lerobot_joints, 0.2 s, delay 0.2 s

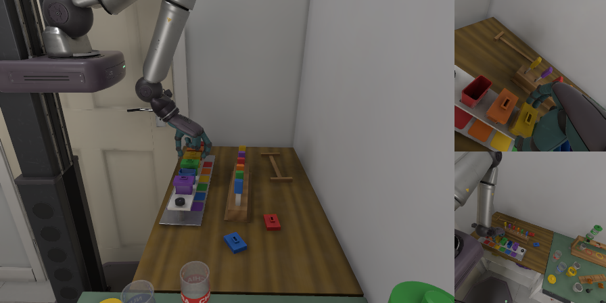R joints 2 68 0 135 1 -61 2, 366 -3 101, 1 0 -100, 100 -8 1, 60, tips 15 9 124, 24 84 125, 6 84 125, -10 41 63, -22 40 56. Torso joints 946. Camera 438 -843 493, 4 91 -42, 100 -4 1
{"j1.pos": 2.1, "j2.pos": 68.5, "j3.pos": -0.5, "j4.pos": 134.6, "j5.pos": 1.4, "j6.pos": -60.5, "j7.pos": 1.6, "grip.pos": 63, "thumb_x.pos": 15.3, "thumb_y.pos": 9.1, "thumb_z.pos": 124.4, "index_x.pos": 23.6, "index_y.pos": 84.4, "index_z.pos": 125.3, "middle_x.pos": 6.5, "middle_y.pos": 84.3, "middle_z.pos": 125.3, "ring_x.pos": -10.0, "ring_y.pos": 41.1, "ring_z.pos": 62.7, "little_x.pos": -22.0, "little_y.pos": 39.7, "little_z.pos": 56.1, "t1.pos": 946.0}

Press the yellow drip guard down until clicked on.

{"j1.pos": 2.3, "j2.pos": 65.3, "j3.pos": -0.6, "j4.pos": 135.8, "j5.pos": 1.1, "j6.pos": -58.6, "j7.pos": 1.5, "grip.pos": 44, "thumb_x.pos": 15.4, "thumb_y.pos": 15.4, "thumb_z.pos": 124.5, "index_x.pos": 23.6, "index_y.pos": 77.6, "index_z.pos": 125.4, "middle_x.pos": 6.5, "middle_y.pos": 77.5, "middle_z.pos": 125.5, "ring_x.pos": -10.0, "ring_y.pos": 40.7, "ring_z.pos": 66.4, "little_x.pos": -21.0, "little_y.pos": 39.0, "little_z.pos": 59.6, "t1.pos": 946.0}
